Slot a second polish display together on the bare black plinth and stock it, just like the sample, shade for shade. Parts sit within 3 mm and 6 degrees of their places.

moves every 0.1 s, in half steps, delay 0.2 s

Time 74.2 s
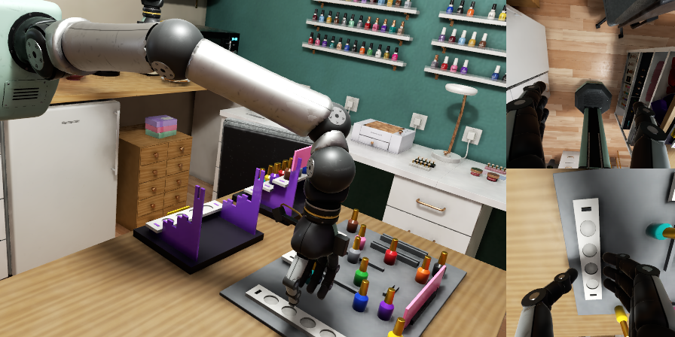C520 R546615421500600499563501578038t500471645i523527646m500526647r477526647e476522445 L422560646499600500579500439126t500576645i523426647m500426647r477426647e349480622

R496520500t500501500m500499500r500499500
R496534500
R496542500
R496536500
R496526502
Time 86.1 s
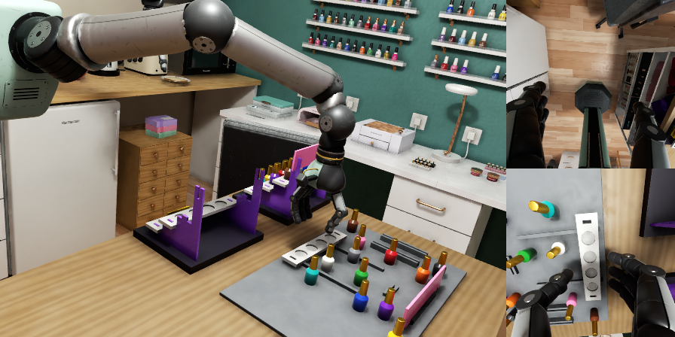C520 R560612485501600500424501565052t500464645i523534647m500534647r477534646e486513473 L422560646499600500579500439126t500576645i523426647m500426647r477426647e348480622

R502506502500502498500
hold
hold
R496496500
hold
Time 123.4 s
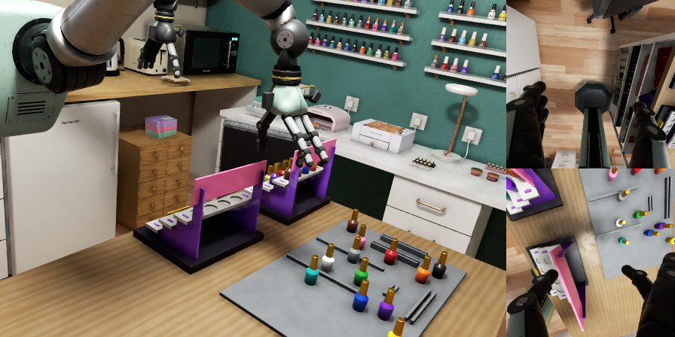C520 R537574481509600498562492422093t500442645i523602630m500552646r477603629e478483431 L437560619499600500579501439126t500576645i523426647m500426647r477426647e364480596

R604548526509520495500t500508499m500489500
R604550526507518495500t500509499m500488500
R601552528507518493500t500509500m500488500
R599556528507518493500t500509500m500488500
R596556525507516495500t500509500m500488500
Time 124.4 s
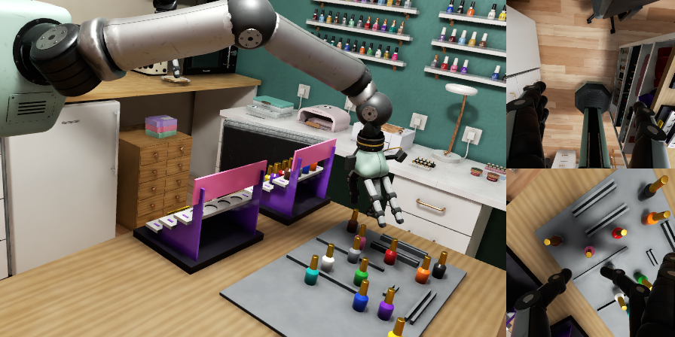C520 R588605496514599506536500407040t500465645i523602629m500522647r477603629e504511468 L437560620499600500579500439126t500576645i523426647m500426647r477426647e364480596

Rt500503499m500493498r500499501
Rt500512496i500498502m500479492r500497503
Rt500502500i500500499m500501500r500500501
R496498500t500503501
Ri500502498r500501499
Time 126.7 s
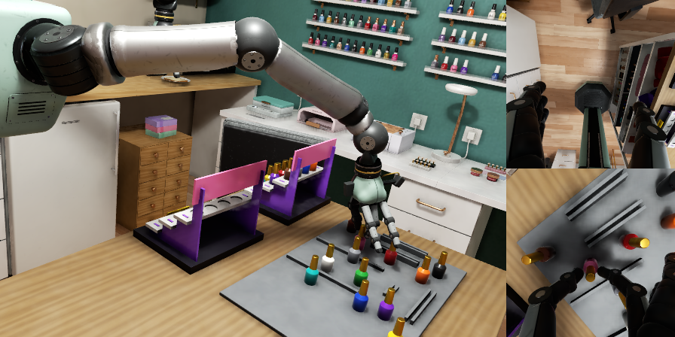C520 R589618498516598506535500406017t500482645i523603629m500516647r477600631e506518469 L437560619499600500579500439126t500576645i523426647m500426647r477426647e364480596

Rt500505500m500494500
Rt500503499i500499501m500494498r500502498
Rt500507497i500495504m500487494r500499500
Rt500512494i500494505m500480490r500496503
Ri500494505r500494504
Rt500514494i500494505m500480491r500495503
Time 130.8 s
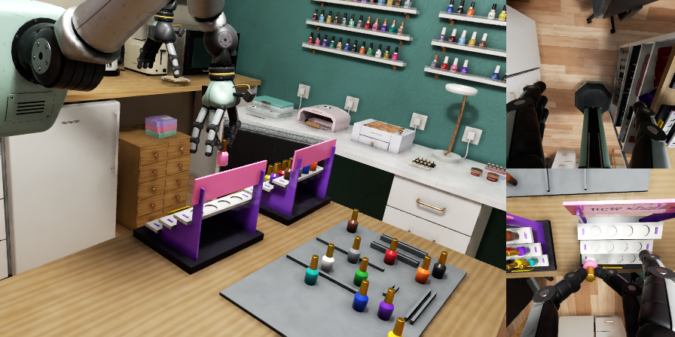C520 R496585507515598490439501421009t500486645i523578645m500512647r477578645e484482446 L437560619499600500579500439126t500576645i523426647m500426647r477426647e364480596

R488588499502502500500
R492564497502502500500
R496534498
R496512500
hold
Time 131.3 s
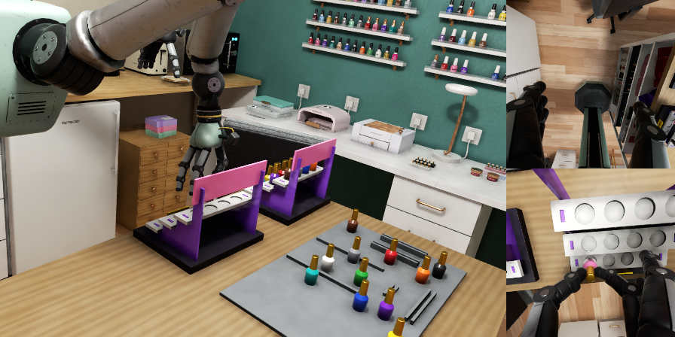C520 R493606507514599490436501423009t500486645i523578645m500512647r477578645e493490455 L437560620499600500579500439126t500576645i523426647m500426647r477426647e364480596

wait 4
R498498500
hold
R498498500
hold
R498498498
hold
R496502500498500500500
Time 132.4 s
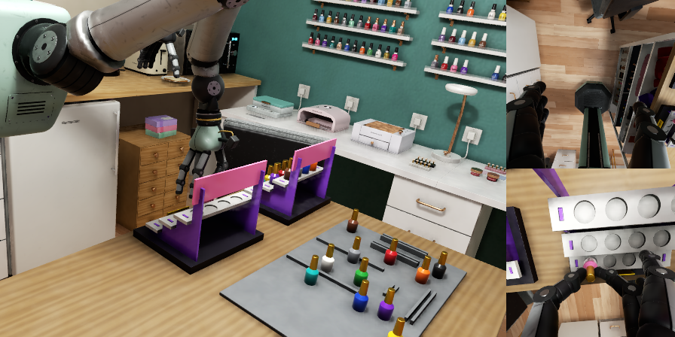C520 R493606507514599490437501423009t500486645i523578645m500512647r477578645e494491455 L437560619499600500579500439126t500576645i523426647m500426647r477426647e364480596

R496508502496500500500
R496510503496500502500
R498508502
R498506500
R496506498
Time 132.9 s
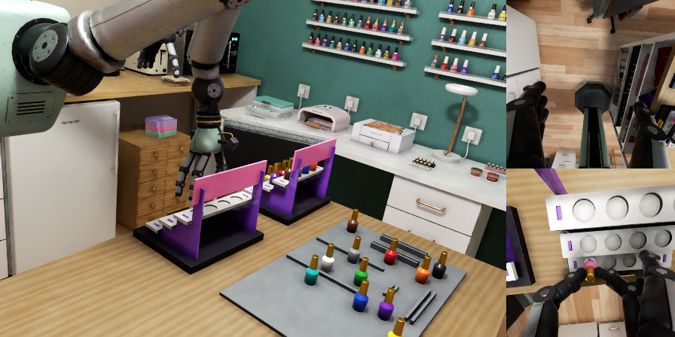C520 R493609507513598488437499423009t500486645i523578645m500512647r477578645e494491459 L437560620499600500579500439126t500576645i523426647m500426647r477426647e364480596

R496504498
R498502500
hold
hold
hold
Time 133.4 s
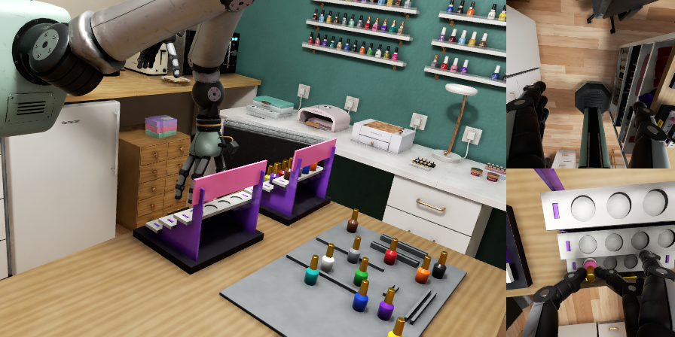C520 R493610507513598488437499423009t500486645i523578645m500512647r477578645e495492460 L437560619499600500579500439126t500576645i523426647m500426647r477426647e364480596

Rt500509497m500485494
Rt500503499m500496498
Rt500499500m500501500
hold
Rt500499500
Rt500499500m500500499
Rt500497500m500503500
Rt500494500i500509495m500507500r500509496
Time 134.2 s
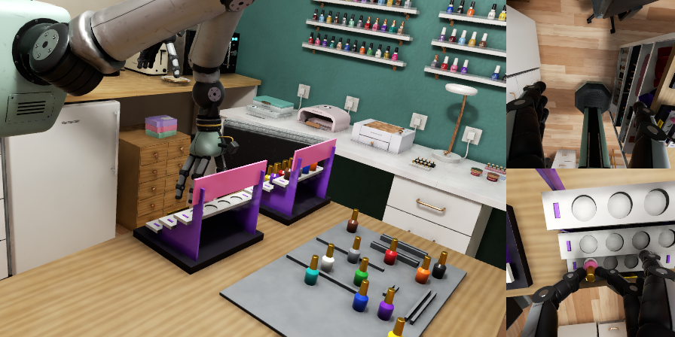C520 R493610507513598488437499423013t500484645i523578645m500514647r477578645e495492460 L437560620499600500579500439126t500576645i523426647m500426647r477426647e364480596

Ri500514492m500506500r500516491
Rt500497500i500518488m500503500r500516490
Ri500513491r500513491
Ri500511492r500509493
R496492500i500507495r500507495
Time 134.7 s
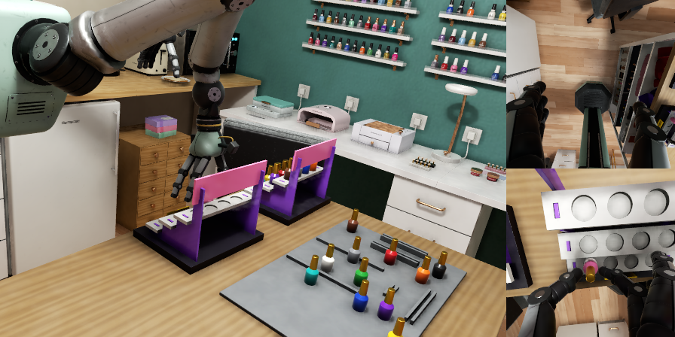C520 R493610507513598488437499423024t500479645i523595635m500520647r477595635e495492460 L437560619499600500579500439126t500576645i523426647m500426647r477426647e364480596

R496474500i500504497r500505496
R498450498
R505422491
R512402483500502498500
R524398469498504498500r500503498
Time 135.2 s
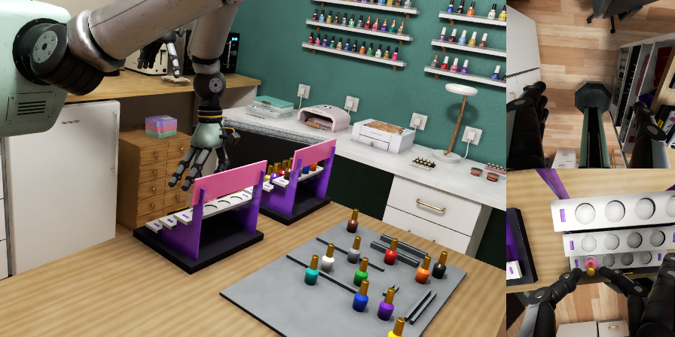C520 R494600507513598488437499423024t500479645i523602630m500520647r477601631e491487453 L437560620499600500579500439126t500576645i523426647m500426647r477426647e364480596

R540406452498506500500e451468440
R556424438498508498500r500502498e448470445
R565440429496510498500e446468459
R572458422496510498500e455476470
R576472416497510496500e471490472
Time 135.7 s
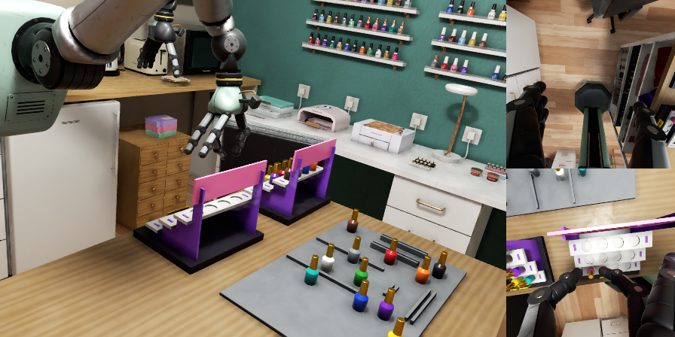C520 R507577493514598486432500427024t500479645i523602629m500520647r477603629e477480436 L437560619499600500579500439126t500576645i523426647m500426647r477426647e364480596

R577488414495510493500
R579498413495510495500
R579508415497510496500
R579512415497510496500
R577518414495510495500
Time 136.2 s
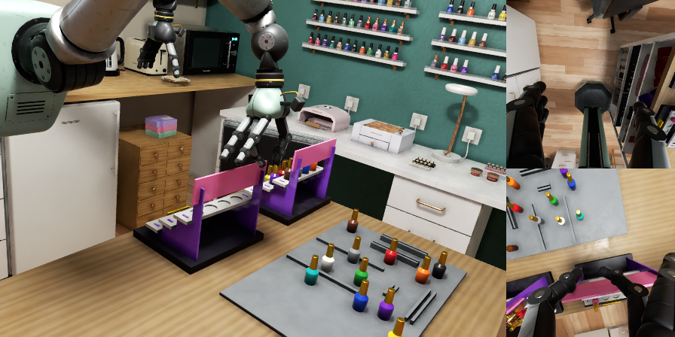C520 R529575470515597483425500434024t500479645i523602629m500520647r477603629e473481428 L437560619499600500579500439126t500576645i523426647m500426647r477426647e364480596

R576524416495510493500
R574528418495512493500
R574530418495510495500
R574536418495510495500
R574540420497510496500
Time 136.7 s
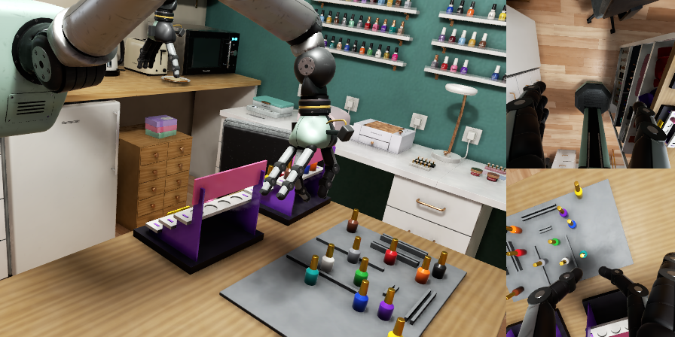C520 R551581447516596478419500442024t500479645i523602629m500520647r477603629e479487428 L437560619499600500579500439126t500576645i523426647m500426647r477426647e364480596

R572542420497510496500
R572544422495510495500
R570548424495510495500
R567552427497508496500
R558552436497508496500
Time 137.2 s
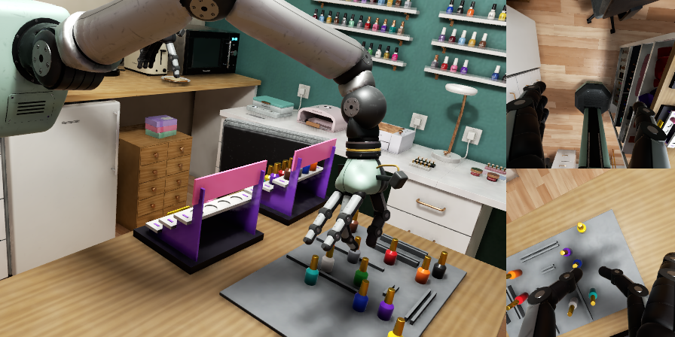C520 R572593425516595473414500450024t500479645i523602629m500520647r477603629e491499432 L437560619499600500579500439126t500576645i523426647m500426647r477426647e364480596

R551548442497508496500
R540544454497506496500
R526542469
R512530483498502498500
R501512492
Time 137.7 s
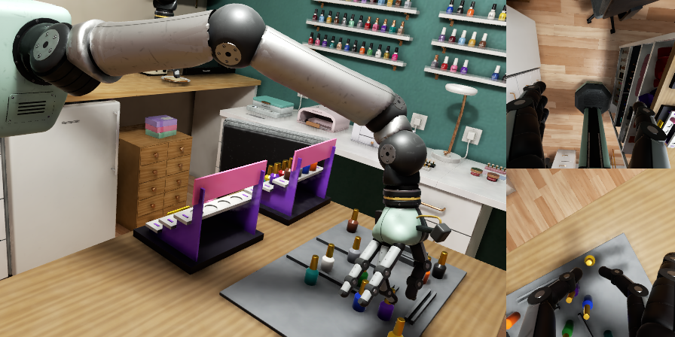C520 R586606412516594470411501455024t500479645i523602629m500520647r477603629e501515440 L437560620499600500579500439126t500576645i523426647m500426647r477426647e364480596

hold
hold
hold
hold
R494498499
R492496501
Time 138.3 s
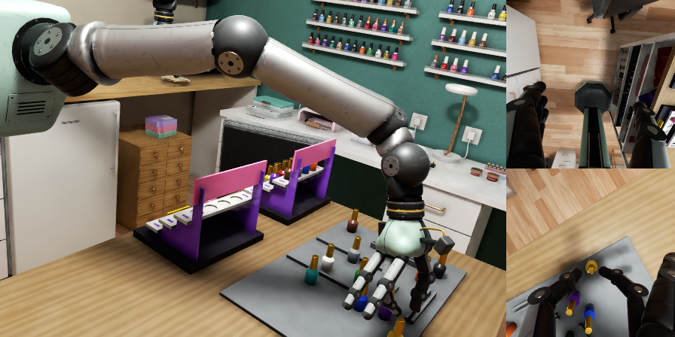C520 R586608411516594470411501455024t500479645i523602629m500520647r477603629e501517441 L437560619499600500579500439126t500576645i523426647m500426647r477426647e364480596

hold
R494496499
hold
hold
R496502500
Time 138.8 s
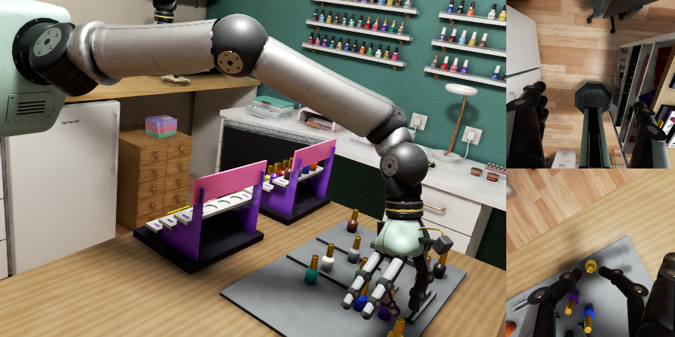C520 R586608411516594470411501455024t500479645i523602629m500520647r477603629e501517440 L437560619499600500579500439126t500576645i523426647m500426647r477426647e364480596

R496512500
R496524500
R496532502
R496532502
R496524500
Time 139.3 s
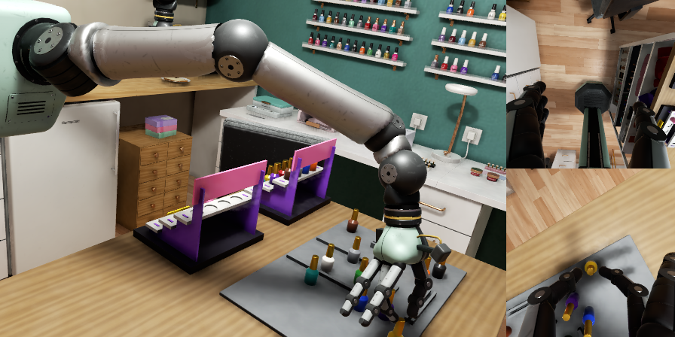C520 R586614411516594469411501455024t500479645i523602629m500520647r477603629e502520441 L437560619499600500579500439126t500576645i523426647m500426647r477426647e364480596

R496514500
hold
hold
hold
R494496499
Rt500503500m500497500
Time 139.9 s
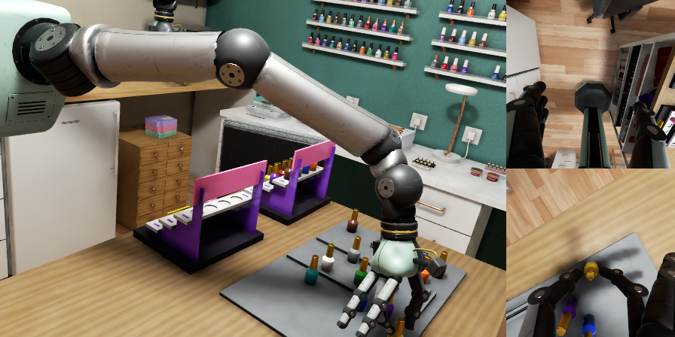C520 R586618411516594470411501455024t500479645i523602629m500520647r477603629e503522441 L437560619499600500579500439126t500576645i523426647m500426647r477426647e364480596

Rt500506500m500494500
hold
Rt500506500m500494500
Rt500506500m500494500
Rt500501500m500497500
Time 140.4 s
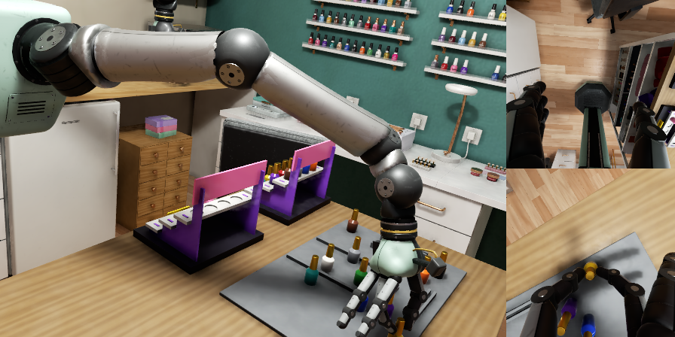C520 R586618411516594470411501455013t500484645i523602629m500514647r477603629e502522441 L437560619499600500579500439126t500576645i523426647m500426647r477426647e364480596

Rt500505497m500492496r500498502
Rt500509495i500496503m500485492r500494505
Rt500513494i500493506m500480490r500494505
Rm500481491r500494505
Ri500494505r500494505
Ri500493505r500494505
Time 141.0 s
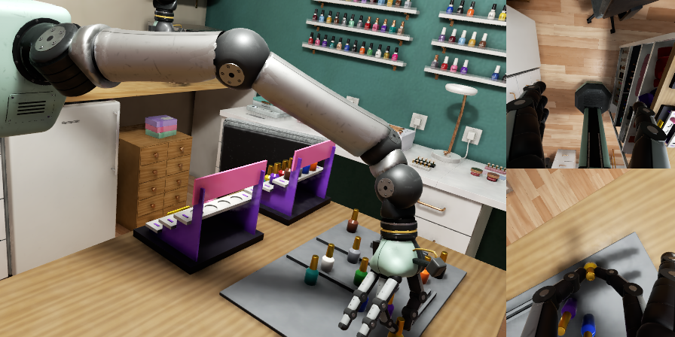C520 R586618411516594470411501455009t500486644i523598633m500512646r477598633e502522441 L437560619499600500579500439126t500576645i523426647m500426647r477426647e364480596

Ri500494504r500493505
hold
Ri500495503
Ri500494503r500496502
R496494500
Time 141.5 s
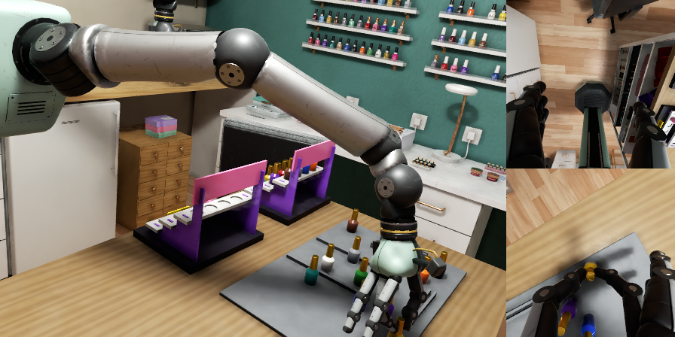C520 R586618411516594470411501455009t500486644i523589640m500512646r477589640e502522441 L437560619499600500579500439126t500576645i523426647m500426647r477426647e364480596

Ri500495503m500482492r500496502
Ri500495503r500495503
hold
hold
R494484501
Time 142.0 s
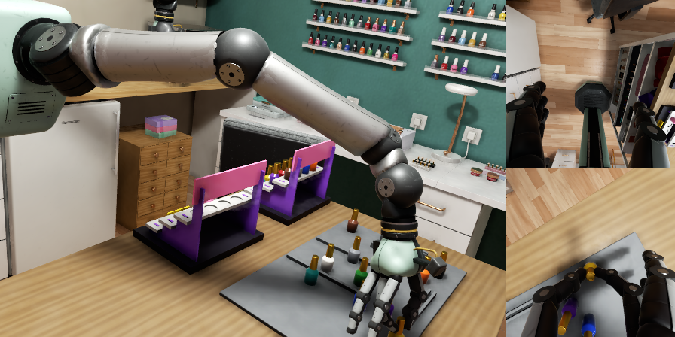C520 R586618411516594470411501455009t500486644i523581644m500512646r477583643e502522441 L437560620499600500579500439126t500576645i523426647m500426647r477426647e364480596

R492462503
R478440516500510500500
R456422531500522500500
R438416545500530500500
R427418554500538500500
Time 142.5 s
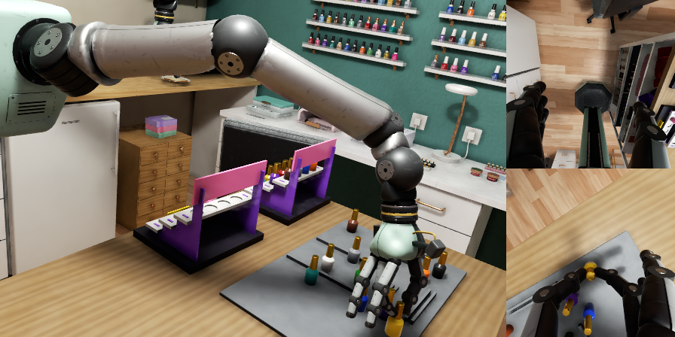C520 R582606414514594468407501462009t500486644i523580645m500512646r477581644e500513439 L437560619499600500579500439126t500576645i523426647m500426647r477426647e364480596

R422422559500542500500e475438505
R420430561500544502500e475428527
R416434563500546502500e473422541
R414438564500546502500e471426543
R412442566502546502500e469432543
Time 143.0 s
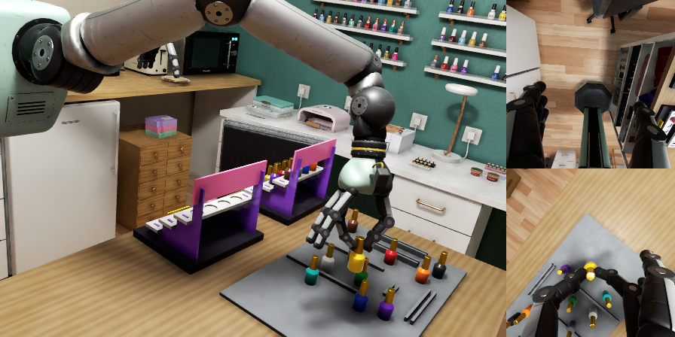C520 R562586430502594465400502500009t500486644i523580645m500512646r477581644e491493440 L437560619499600500579501439126t500576645i523426647m500426647r477426647e364480596

R410446566502548502500e470444533
R409450568502550502500e470452531
R409456568502550502500e471460523
R407460570500550502500e470466515
R407462573500550502500e469468510
